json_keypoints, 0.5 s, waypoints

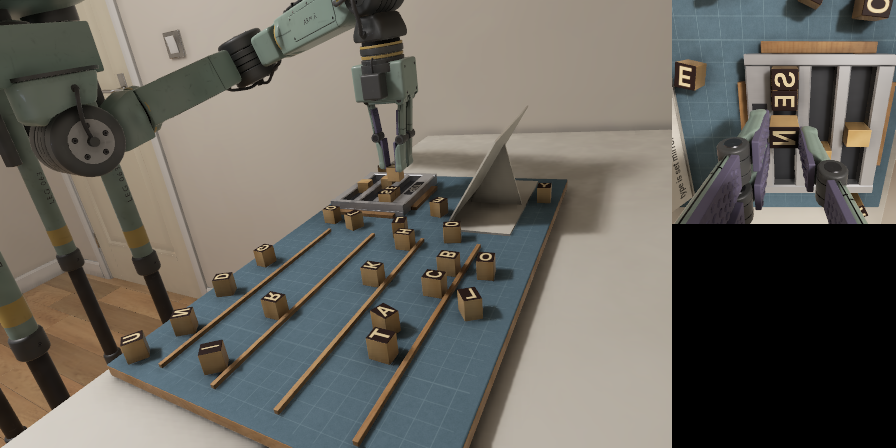R 691 174 95, 0 0 -100, -98 18 0, 21. Base. Camera 893 -506 295, -40 83 -39, 92 36 -16
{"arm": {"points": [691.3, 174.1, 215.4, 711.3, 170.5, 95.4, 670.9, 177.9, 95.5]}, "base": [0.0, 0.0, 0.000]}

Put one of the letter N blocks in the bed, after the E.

{"arm": {"points": [690.9, 174.3, 200.5, 707.3, 171.9, 80.4, 674.5, 177.6, 80.5]}}
